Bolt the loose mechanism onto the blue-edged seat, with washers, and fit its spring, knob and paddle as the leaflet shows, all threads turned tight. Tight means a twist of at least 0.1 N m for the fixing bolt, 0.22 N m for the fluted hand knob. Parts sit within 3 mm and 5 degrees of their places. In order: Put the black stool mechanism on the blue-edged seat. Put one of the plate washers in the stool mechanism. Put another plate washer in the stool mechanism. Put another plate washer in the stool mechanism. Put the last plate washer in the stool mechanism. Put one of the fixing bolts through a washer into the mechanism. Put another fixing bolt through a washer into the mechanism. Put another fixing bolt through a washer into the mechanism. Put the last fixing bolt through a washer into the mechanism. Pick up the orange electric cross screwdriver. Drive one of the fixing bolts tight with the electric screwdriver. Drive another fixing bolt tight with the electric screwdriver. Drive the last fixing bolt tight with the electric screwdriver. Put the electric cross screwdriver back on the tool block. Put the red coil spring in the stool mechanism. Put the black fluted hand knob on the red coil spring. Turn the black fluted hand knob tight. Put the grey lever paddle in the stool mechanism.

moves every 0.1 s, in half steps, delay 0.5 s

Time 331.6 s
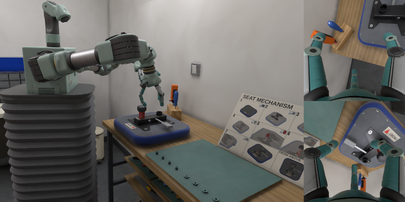C515 R506571510521597511443503582089t500447647i545527646m455526646e477508435 L496560612554581477463499407142t500582647i571459647m429459647e410546654

done
